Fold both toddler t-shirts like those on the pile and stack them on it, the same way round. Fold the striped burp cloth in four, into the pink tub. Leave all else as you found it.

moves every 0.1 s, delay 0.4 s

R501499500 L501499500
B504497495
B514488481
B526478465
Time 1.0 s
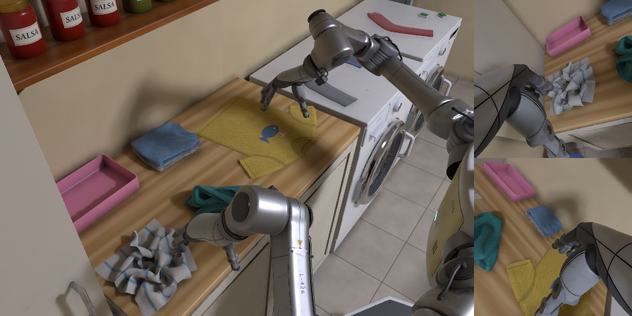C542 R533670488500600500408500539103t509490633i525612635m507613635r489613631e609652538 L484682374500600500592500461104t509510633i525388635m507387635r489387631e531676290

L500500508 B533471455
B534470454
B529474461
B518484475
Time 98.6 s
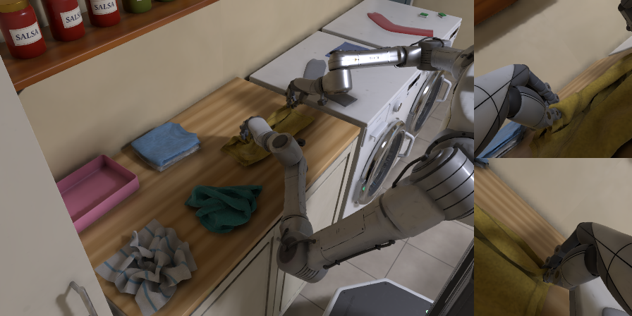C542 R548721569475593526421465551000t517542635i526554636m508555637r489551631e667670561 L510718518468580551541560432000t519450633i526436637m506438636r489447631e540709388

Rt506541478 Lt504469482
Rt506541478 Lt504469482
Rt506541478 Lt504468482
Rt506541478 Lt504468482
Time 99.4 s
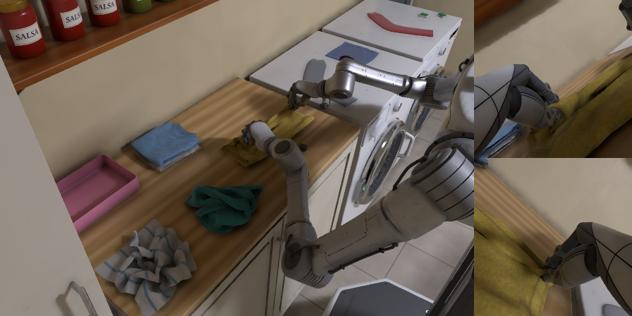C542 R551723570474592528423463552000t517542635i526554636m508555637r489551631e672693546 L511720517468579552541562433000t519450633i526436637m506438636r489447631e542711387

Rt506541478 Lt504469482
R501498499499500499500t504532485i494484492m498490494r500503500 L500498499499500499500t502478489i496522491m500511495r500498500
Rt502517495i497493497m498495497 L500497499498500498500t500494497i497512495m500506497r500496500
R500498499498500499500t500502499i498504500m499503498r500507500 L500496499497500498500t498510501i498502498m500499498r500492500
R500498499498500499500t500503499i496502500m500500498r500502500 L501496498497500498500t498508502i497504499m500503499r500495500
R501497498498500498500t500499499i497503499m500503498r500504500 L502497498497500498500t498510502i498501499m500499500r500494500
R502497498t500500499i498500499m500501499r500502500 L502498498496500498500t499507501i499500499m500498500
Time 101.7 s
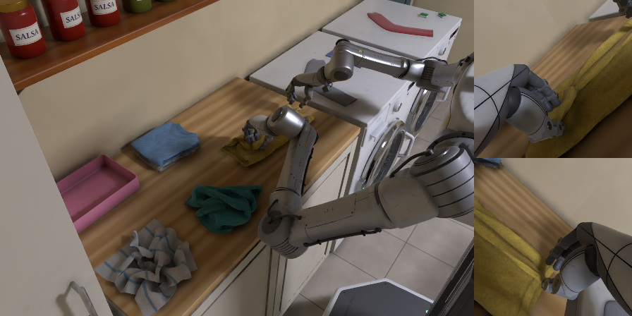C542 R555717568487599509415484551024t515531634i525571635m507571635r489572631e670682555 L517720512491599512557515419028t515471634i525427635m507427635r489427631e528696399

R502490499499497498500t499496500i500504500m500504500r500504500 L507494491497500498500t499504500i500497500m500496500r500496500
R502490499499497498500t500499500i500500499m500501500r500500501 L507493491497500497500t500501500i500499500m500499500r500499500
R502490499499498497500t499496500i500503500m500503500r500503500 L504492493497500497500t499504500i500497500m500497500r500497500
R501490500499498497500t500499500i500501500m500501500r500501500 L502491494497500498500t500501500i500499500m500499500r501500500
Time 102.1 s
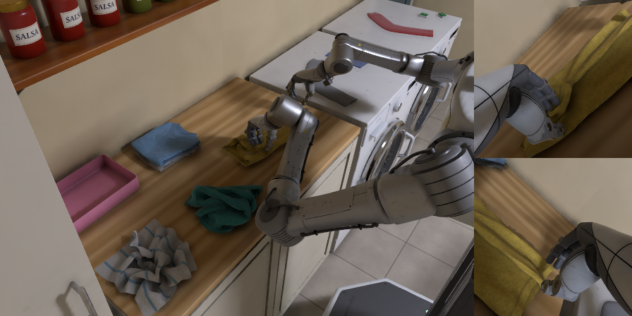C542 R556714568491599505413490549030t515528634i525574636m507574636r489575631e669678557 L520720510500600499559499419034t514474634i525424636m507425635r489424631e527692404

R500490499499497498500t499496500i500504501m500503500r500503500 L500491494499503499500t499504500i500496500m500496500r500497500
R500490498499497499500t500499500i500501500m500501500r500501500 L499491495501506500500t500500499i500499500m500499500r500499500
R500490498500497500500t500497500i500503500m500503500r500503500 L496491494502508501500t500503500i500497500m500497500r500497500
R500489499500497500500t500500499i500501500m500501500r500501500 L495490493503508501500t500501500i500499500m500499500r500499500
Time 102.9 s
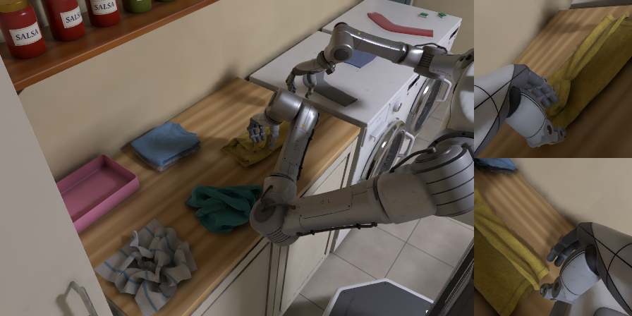C542 R556706568496600502409495542040t514522634i525579635m507579636r489580632e667672561 L522714505503600495551494414044t514479634i525419636m507419636r489419631e523689402

R500489498499497499500t500498500i500502500m500502500r500502500 L488488490503508501500i500499500m500499500
R499489498500497500500 L487488490503508500500t500501500i500499500r500499500
R499488498500497500500t500498500i500502500m500502500r500502500 L485488489502507500500t500501500m500499500r500499500
R499488498500497499500i500501500m500501500r500501500 L484487489502507501500t500501500i500499500r500499500
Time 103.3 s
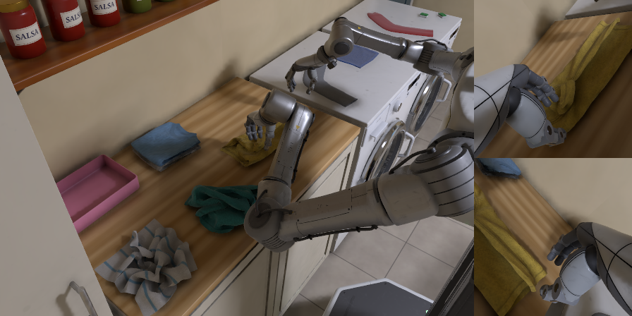C542 R556702568498600502407497537044t514520634i525581635m507581636r489582632e666669562 L518709502501600498541498409048t513481634i525417636m507417636r489417631e520687397

R499488498500497499500t500498500i500502500m500501500r500502500 L483487490503508501500t500501500i500499500m500499500r500499500
R499488497500496499500i500501500r500501500 L481486490503508501500t500501500i500499500r500499500
R499488497500496499500t500498500i500502500m500502500r500502500 L478485489503507501500t500501500i500499500m500499500r500499500
R499488496500497500500i500501500r500501500 L477484489503507500500t500501500i500499500r500499500
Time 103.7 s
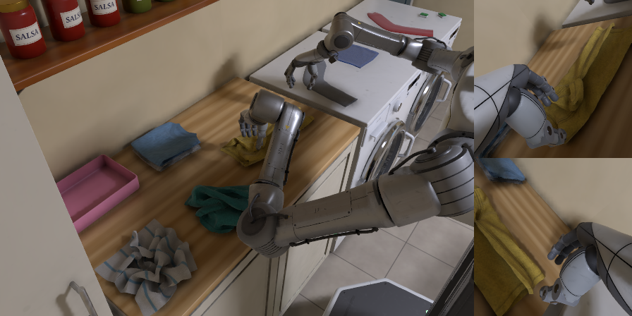C542 R556697568498600501405498532048t513519634i525583635m507583636r488584631e665668563 L512705498500600502530502405050t513482634i525416636m507416636r489416631e515684390

R499487496500497500500t500498500i500502500m500502500r500502500 L476485489502508500500t500502500i500499500m500499500r500498500
R499488497500497499500 L476486490502507501500i500499500r500499500
R499492498 L484491494502504501500t500501500
hold
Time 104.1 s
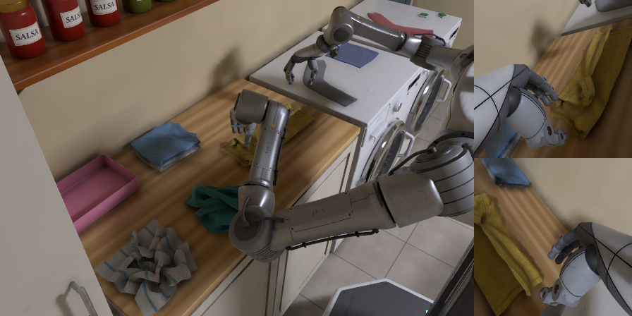C542 R555693567500600501404499527051t513517634i525585635m507585636r488585631e663665564 L503699495499600506519507402052t513483634i525415636m507415636r489415631e511679384

hold
hold
L501499498
hold
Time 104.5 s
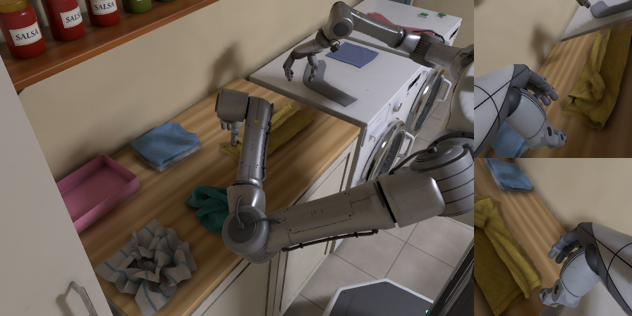C542 R555689566500600501403500524054t513516634i525586635m507586636r488587631e662662565 L495694492499600509511509401054t513485634i525414636m507414636r489413631e508673379

L501500498
hold
hold
hold
R498506497500502500500t500501500i500499500m500499500r500499500 L506504507499495500500t500501500i500499500m500499500r500499500
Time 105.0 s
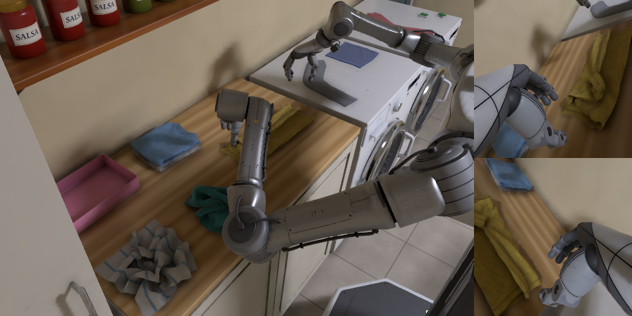C542 R555689566500600501403500524054t513515634i525586635m507586636r488587631e662662565 L495694492498600509511509401054t513485634i525414636m507414636r489413631e508673379

R495514495500505500500t500502500i500498500m500498500r500498500 L512510516499491499500m500498500
R494517496500507500500t500505500 L515512520499489499500t500502500i500498500r500498500
R494516496500507500500t500501500m500498500e492512496 L515512519499488500500t500501500
R495515495500507500500t500502500i500498500r500499500e492514495 L514512517499488500500t500502500i500498500m500499500r500498500
R495515494500507500500m500498500r500498500 L513512515499488500500m500499500
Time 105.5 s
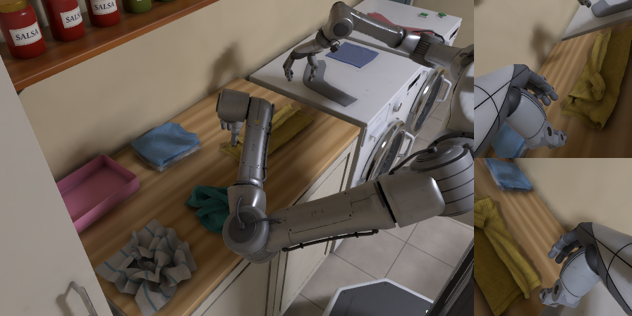C542 R554690566500600501403500525054t513516634i525586635m507586636r488587631e662663565 L496695493498600509514509401054t513485634i525414636m507414636r489413631e508674380

R495514495500506501500t500503500i500498500 L512511514499489500500t500502500i500498500m500498500r500498500
R495514496501506501500t500508499i500496499m500497499r500497500 L511511514499489500500r500499500
R496514496501507500500t500501500i500499500m500499500r500498500 L510511513499488499500t500502500i500498500m500498500r500498500
R496513496500507500500t500504500i500497500m500497500r500498500 L509512511498488499500
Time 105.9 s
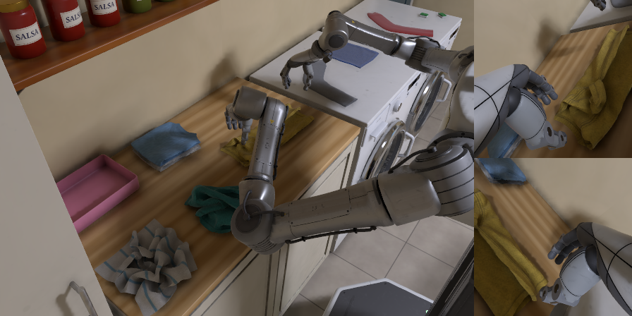C542 R552698565501600500406501535049t513518634i525584635m507584636r488585631e659668563 L502701502498600506531506405058t513486634i525412636m507412636r489411631e513680390

R496513496500506500500t500498500i500499500m500499500 L509512510499489500500t500502500m500498500r500498500
R498513497500506500500t500499500i500499500m500498500r500498500 L508511509499489500500i500499500
R499512497500507500500 L506510507499489500500i500498500m500498500
R498512497501507500500t500501500i500499500r500498500 L505510505499488500500t500502500r500499500
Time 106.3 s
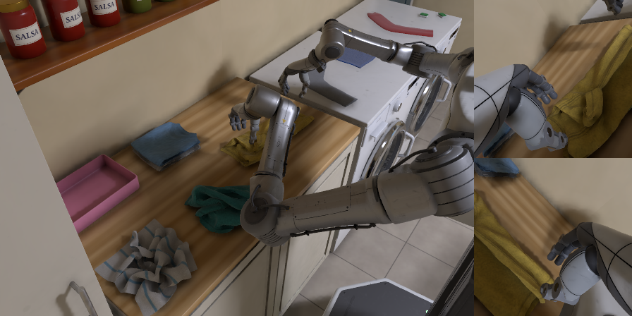C542 R550704563500600500410500544041t514524634i525581635m507581635r488582632e657671561 L507706508499600504547504412062t512488634i525410636m507410636r489410631e518685399

R498512498501507500500t500502500e494511494 L504511503499488500500i500498500m500498500r500498500
R499512498500506500500t500507499i500496499m500498499e495512493 L503511502499489500500
R500512498500504500500t499500500i500501500m500499500 L502511501499494500500r500499500
R501513499501502500500i500500501 L501512499e502502501
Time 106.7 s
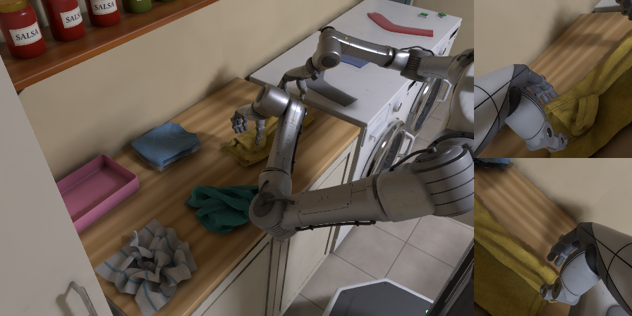C542 R548711562500600500415500553041t514522634i525580635m507579635r489580632e655675560 L510711513499600502561502421065t512490634i525409636m507408636r489408631e523688406

R501513499501501501500i500501501 L501513499e501502498
R500513498501501501500 L501513499501500501500
R500512498501501501500 L501511499
R501510498501501501500 L501510499
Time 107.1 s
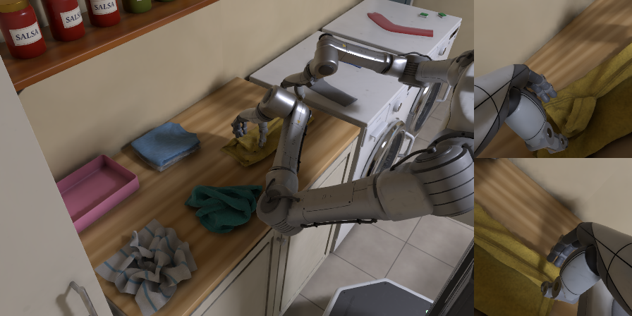C542 R548716562500600500420500560035t515526634i525577635m507578635r489579632e654679557 L511717514499600500572500431068t512491634i525407636m507407636r489406631e528690410

R501507499501502501500 L501508499
R501504499 L500505499501500500500
L500502499
R500500499t500499500i500501500m500502500r500501500 Lt500502500i500498500m499498500r500498500
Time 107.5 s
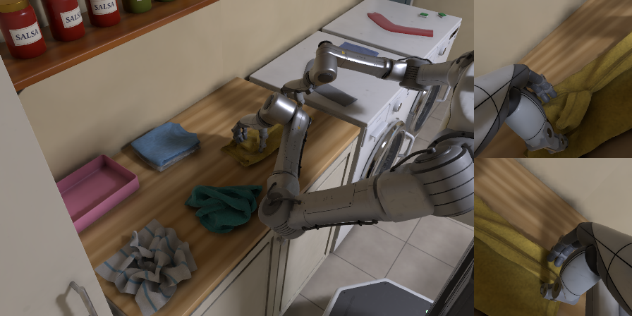C542 R548722562499600501421499561039t514523634i525578636m507578635r489579632e655682556 L511722514499600500572501431068t512491634i525407636m507407636r489406631e529692409

Rt500497500i500503500m500503500r500503500 Li500497500m499497500
R501499498t500499500i500501500m500501500r500501500
Rt499495500i500504500m500504500r500504500 L499500500t499505500i499495500m500495500r500497500
R502499497t500497500i500501500m500501500r500501500 L498500501t499504500i499497500r500498500
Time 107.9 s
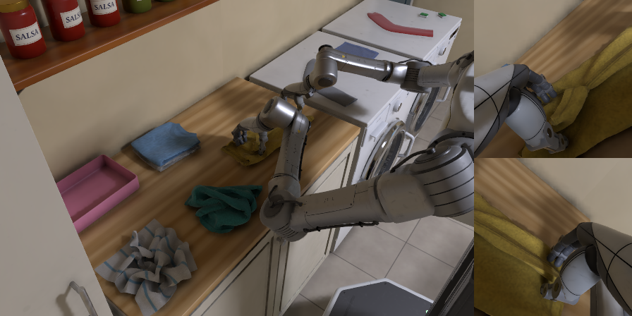C542 R548725562498600502422498563039t514523634i525578636m507578635r489579632e656683555 L511725514498600501572502431068t512491634i525407636m507407635r489406631e529693409

R503499497t499495500i500504500m500504500r500504500 L497500501t499507499i500494499m500492500r500495500
R503499497t500499500i500501500m500501500r500501500 L497500501r500497500
R503499496t499496500i500504500m500504500r500504500 L497500501t499508499i500492499m500491500r500495500
R504499496t500499500i500501500m500501500r500501500 L497499502t499504500i500496500m500494500r500498500
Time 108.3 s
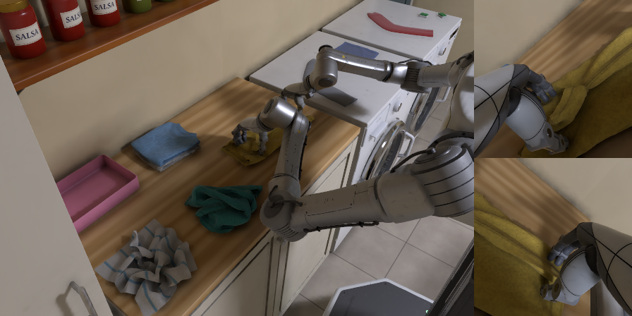C542 R548725562498600502422498563043t514521634i525581636m507581635r488581632e656683555 L511725515498600501572502431073t511493634i525404636m506404635r489404631e530693409

R504499496t499496500i500504500m500504500r500504500 L497500502t499506500i500494500m501492500r500496500
R504499496t500499500i500501500m500501500r500501500 L498500502t500501500i500497500m501495500
R503499496t499496500i500504500m500504500r500504500 L498500502t499503500i500494500m500492500r500495500
R503499496t500499500i500501500m500501500r500501500 L498500501i500496500
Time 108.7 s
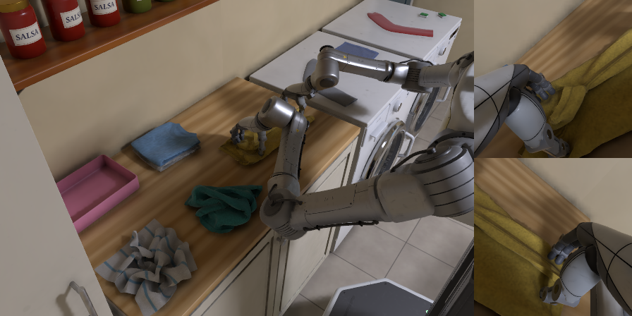C542 R549725561498600502422498563050t513518634i525584636m507584635r488584632e657683555 L510725516498600501572502431087t510500633i525397635m506398635r489399631e529693410

R502499497t499496500i500504500m500504500r500504500 L498500501t499505500i500495499m500492499r500495500
R502499497t500499500i500501500m500501500r500501500 L498500501t500502500m500495499
Rt499495500i500504500m500504500r500504500 L498499500t500503499i500496498m500494499r500496500
R501499498t499493500i500506500m500507500r500507500 Lt500502500i500498499m500496500
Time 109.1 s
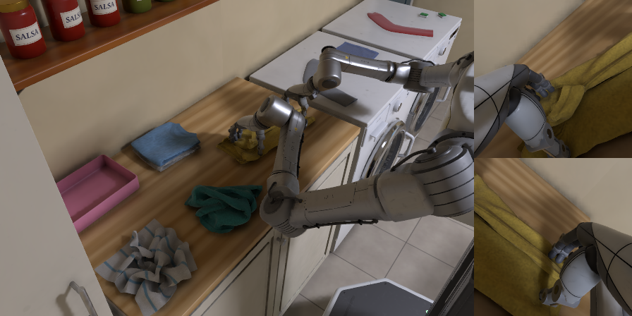C542 R551725560498600502422498563055t513515634i525587636m507587635r488587632e658683555 L509725517498600501572502431097t510504634i525391635m507391635r488394631e529692411

Rt498489500i500509500m500510500r500510500 Li500500501
Rt498488500i500508500m500509500r500509500 Li500502501m500500501
Rt498489499 Li500503501
Li500502501m500502500
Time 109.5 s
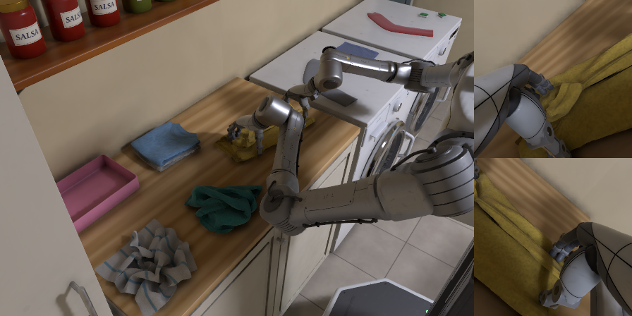C542 R551725559498600502422498563061t512512634i525590636m507590635r488590632e659683555 L508725518498600501572502431104t509509633i525386634m507385634r488388631e529691412

Rt499498500m500499500r500499500 Lm500502500
Rt500507501i500498500m500498500r500496500 Lm500503500
Rt501513501i499495500m500496500r500494500
Rt501518501i499492501m500495500 Lm500503500
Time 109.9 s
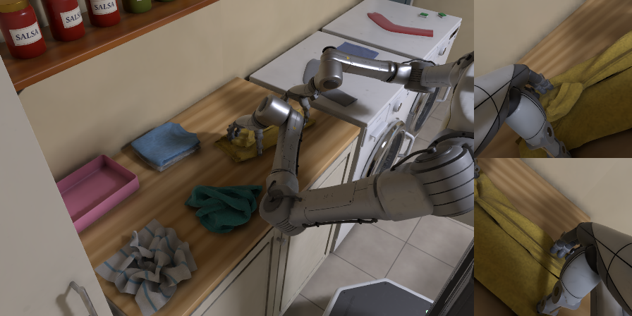C542 R551725559498600502422498563085t510499634i525600636m507601635r488601632e659683555 L508725518498600501572502431104t509511633i525386634m507383635r488387631e529691412

Rt500514500i500493500m500495500r500496500 Li500501500m500503501
Rt500506500m500496500r500496500
Rt499502499i500497499m500496500r500494500 Lm500502501
Rt499502499i500496499m500494499r500492500
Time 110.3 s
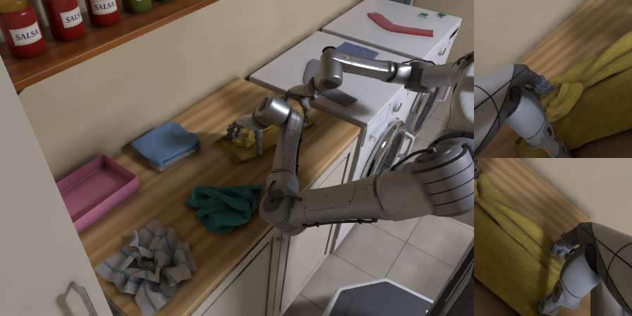C542 R551725559498600502422498563079t511503634i525598636m507599635r488598632e659683555 L507725518498600501572502431104t509510633i525387635m507385635r488387631e529691412

Rt499501500m500495500r500493500 Lm500502500
Rt500501500i500497500m500495500r500494500
Ri500497500m500496500r500495500
hold
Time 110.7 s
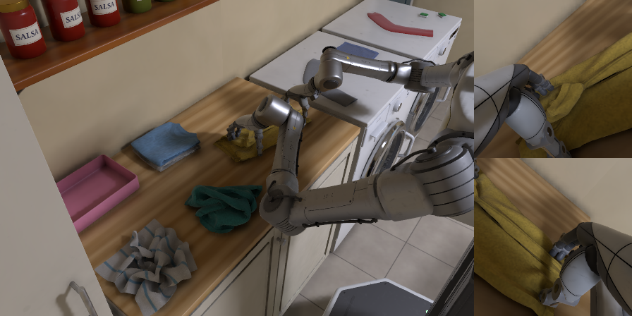C542 R551725559498600502422498563061t513514635i525591636m507593635r488592632e659683555 L507725518498600501572502431104t509510633i525388635m507387635r488387631e529691412

Rm500498500r500497500
Rr500498500
Ri500499500m500498500r500498500
hold
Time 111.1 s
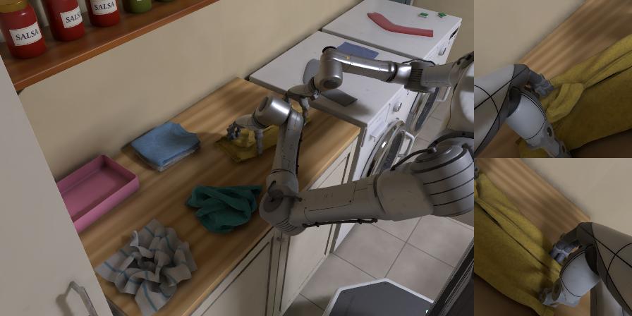C542 R551725559498600502422498563055t513515634i524587635m507587635r488584632e659683555 L507725518498600501572502431104t509510633i525388635m507388635r488387631e529691412

Rr500498500
Ri500499500 Lt500498501i500501501m500503501r500501500
R501497499t500499500i500501501m500502501r500502500 L500497499t500499500m500502500
R501493499t500501499i501500500m500501500r500504500 L500493499t500498501i500502501m500503500r500502500
R500491499t500497500i500504500m500505500r500510500 L501490499t500498501i500502501m499500500
R500490499500500499500t500501500i500501500m500501500r500505500e496499501 L501489499t500494502i500504501m500500501r500505500
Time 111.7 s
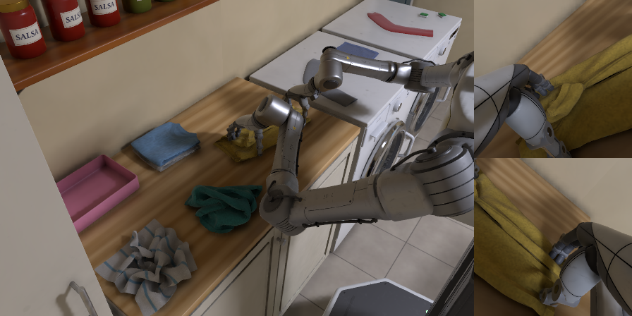C542 R551725559498600502422498563053t513515634i524585635m507584635r489580632e659683555 L507725518498600501572502431104t509510633i525388635m507388635r488387631e529691412

R501489499t499497500i500503500m500504500r500506500e496499501 L500489498t500501500i500501500m500501500r500501500
R501489499t500499500i501500500m499500500r500501500 L500489498t500498500i500501500m500502500r500502500
R501488499t499496500i500504500m500504500r500504500 L500489499t500502499i500498499m500499499r500499500
R501488500t500499500i500501500m499500500r500501500 L501489499t500498500i500501500m500501500r500501500
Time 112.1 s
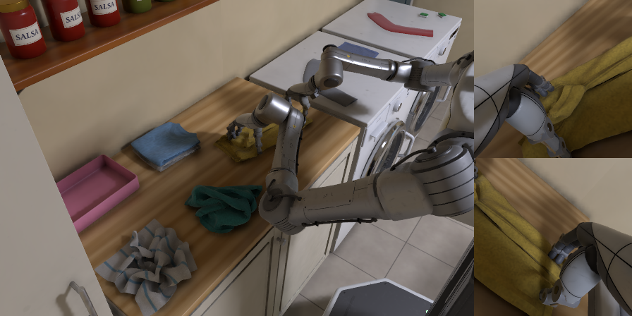C542 R551723559498600502422498563054t513515634i525586635m507586635r488584632e659682556 L508723518498600501572502431102t509508634i525389635m506390635r488389631e529691412

R501487500500499501500t500497500i500503500m500503500r500504500 L501489499500504500500i500502500m500503500r500502500
R502486499t500499500i500501500m500501500r500501500 L501489499500509500500i500503500m500504500
R504485499501498501500t499496500i500504500m500504500r500504500 L502488500500512500500i500504500m500504500r500503500e489489496
R506484501501498502500t500499500i500501500m500501500r500500499 L503488500500513500500t500499500m500504500r500503500
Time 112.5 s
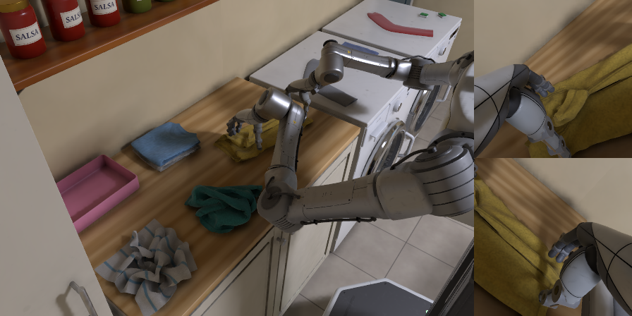C542 R552719559499600502422498563060t512513634i525589636m506589635r488589632e658681556 L507719518498600501572502431099t509507634i525392636m506390636r489391631e528689413

R508484501501498502500t499497500i500503500m500503500r500503500 L504488501500513500500m501500500r500504500
R509484501501497501500t500499500i500501500m500501500r500501500e509495503 L506488502500513500500t499492502i500506501m500504500r500505500
R511483502501497501500t500498500i500502500m500503500r500503500 L506488503500513500500t500500499i500501500m500502500r500501500
R513483502501498501500m500501500r500501500 L507488504500513500500t500498499i500503499m500505500r500503500
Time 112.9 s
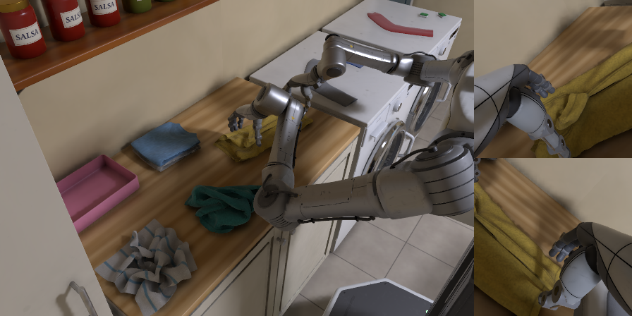C542 R553713560498600502421497561065t512510634i525592636m506592635r488592632e659678558 L508714518499600501564502423094t509505634i525395636m506394635r489394631e525686411

R515482502501498501500 L508487505500513500500t501497498i500501499m500505500r500504500
R516481502501498502500m500499500r500499500 L509488505500513499500t501493500i500503500m500505500
R517480503501498502500t500503500i500499500 L509488505500513499500t501496500i500505500m500505500r500504500
R519480503501497501500t500499500i499500500 L510487506500512500500t501495500i500505500r500503500
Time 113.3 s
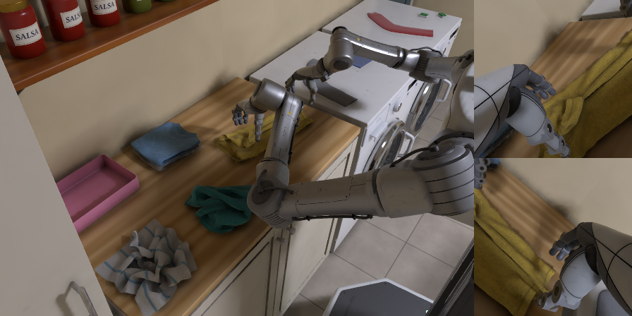C542 R556707561495600503419494558069t512508634i525594636m506594635r488594631e664674560 L510710520498600501548502412086t510501635i525400636m506398635r489399631e521682411

R520479504501497501500t500501500i500499500r500499500e520485502 L511487507500512500500i500505500m500504500r500504500
R522479504501498501500t500506500i500496500m500497500r500498500e521487500 L512487508500513500500t501496500i500503500m500503500r500504500
R523478504501498501500t500501500i500499500m500498500 L513487508500513500500t501496500i500504500m500504500r500504500
R524478504501498501500t500503500i500498500m500498500r500498500 L513487509500513499500t500495500m500501500r500505500
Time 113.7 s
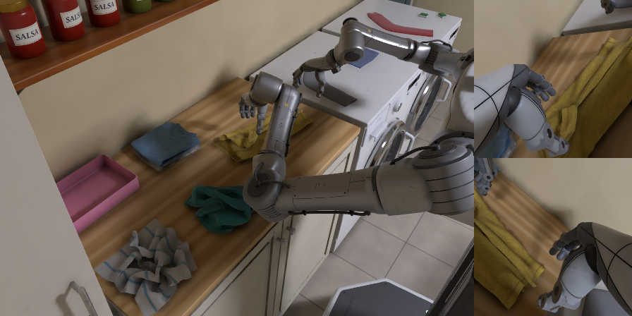C542 R563699563493600505417491556070t512508634i525595636m506594635r488595631e672668562 L514705522499600501530501404077t511496634i525403636m506404635r489403631e519678412

R526477505501498501500t500499500 L514487509500513499500t500501500i500501500r500501500
R527476506500498502500i500500499 L515487510501513500500t500498500i500503500m500503500r500502500
R528475506500497502500t500501500i500499500r500499500 L516487510501513500500t501495500i500505500m500505500r500504500
R529475505501497501500t500506500i500497500m500498500r500498500e530481491 L516486511500512500500t501495500m500505500
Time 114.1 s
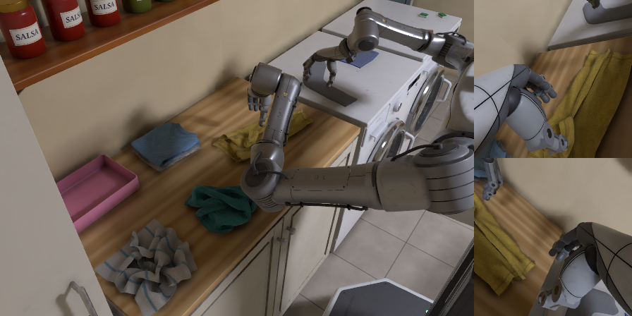C542 R572690565491599506415489552064t512511634i525592636m506592635r488593631e682661562 L519700526499600500511501401067t512491634i525408635m506408636r489408631e517673416

R530474505501498501500t500501500i500498501 L517486511500512500500t501495500i500505500m500505500r500505500
R531474506501498501500t500503500i500497500 L517487511500513500500t501496500m500504500
R532473507501498501500t500499500i500499500m500499500r500499500 L518487512500513499500t501496500i500504500m500505500r500504500
R533473507501498501500e523502485 L518486512500513499500t501496500
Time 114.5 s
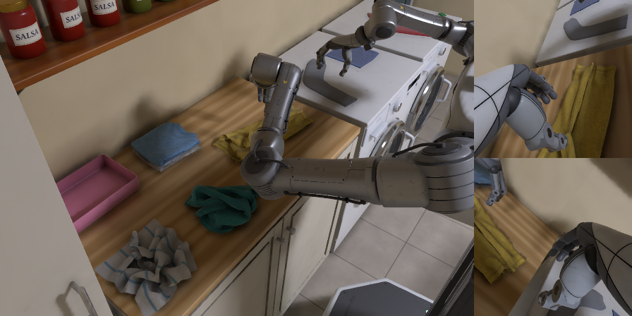C542 R583680568488599507414486549064t512511634i525592635m506592635r488592631e696650560 L525695532499600501491501400060t512488634i525412635m506411636r489411631e517667421

R524480504 L513489509500509500500t500494499i500504499m500502499
L505495503t500501500i501500500m500501500
R501498499 Lt500501500i500499500m500499500
Lt500501500i500499500m500500501
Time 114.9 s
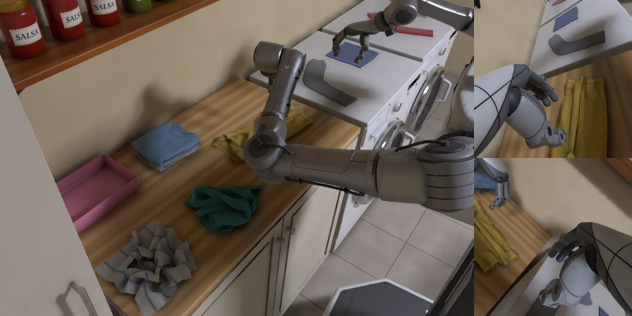C542 R596669572485599508413483546058t513514634i525588635m506590635r488590631e710644554 L532690537500600500472500404049t513482634i525417635m506417636r489416631e519661428

Lt500499500
hold
Lm500500499
R501500499 L502498499
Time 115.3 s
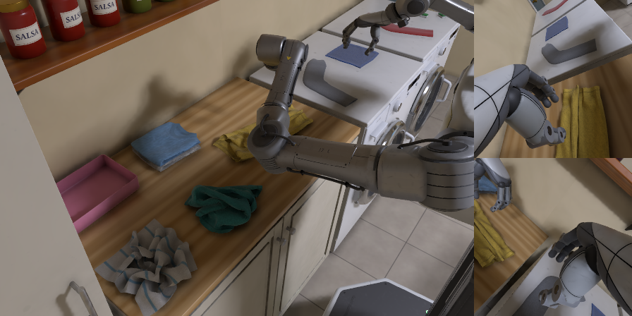C542 R602664573485598508412483545059t512513634i525588635m506589636r488589631e714646552 L535687540500600500465500406045t514480634i525419635m506419635r489418631e520658432

hold
hold
hold
B501501498
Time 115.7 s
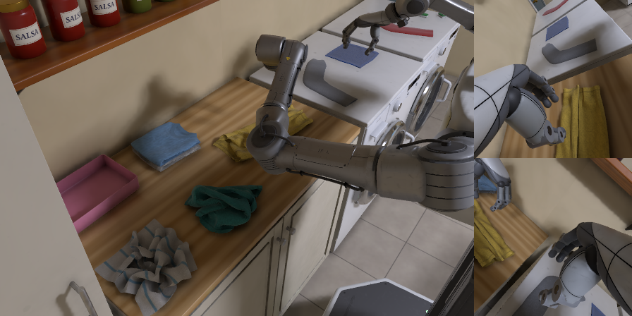C542 R602664573485599508412483545059t512513634i525588635m506589636r488589631e714646551 L535687540500600500465500406044t514480634i525419635m506419636r489418631e520658432

B506508490
B514520476
B522532462
B529541450
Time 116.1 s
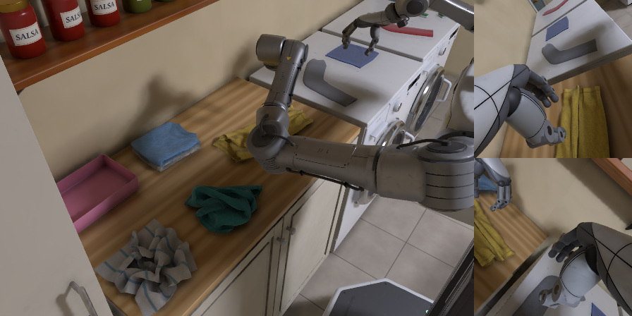C542 R602664573485599508412483545059t512513634i525588635m506589636r488589631e714646551 L536687540500600500465500406044t514480634i525419635m506419635r489418631e520658432

B533546444
B534547442
B533546444
B529540450
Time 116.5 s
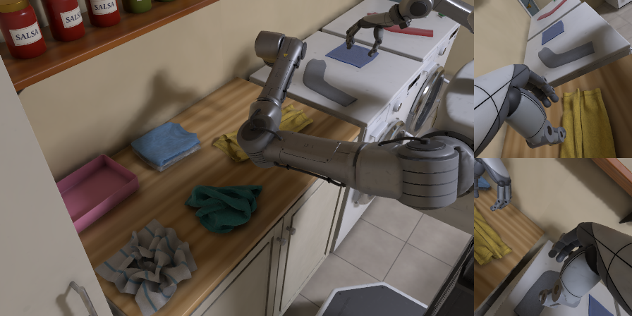C542 R605664572485598509416483552059t512513634i525588635m506589636r488589631e714645543 L536687544500600500457500410044t514480634i525419635m506419635r489418631e513658436

B523532460
B515521473
hold
hold
